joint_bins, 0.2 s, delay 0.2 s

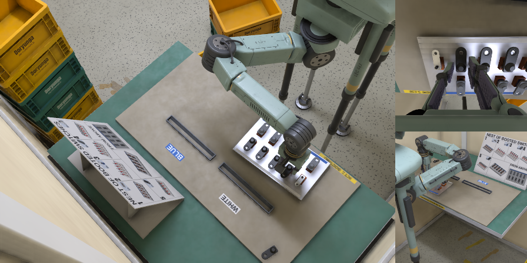R joints 37 108 -81 121 -70 88 84, 581 182 59, 0 0 -100, 2 -100 0, 31. Torso joints 618. Base. Camera 1084 375 1376, -27 -35 -90, -68 73 -8

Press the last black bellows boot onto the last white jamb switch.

128 131 133 126 133 131 127 67 128 128 128 128
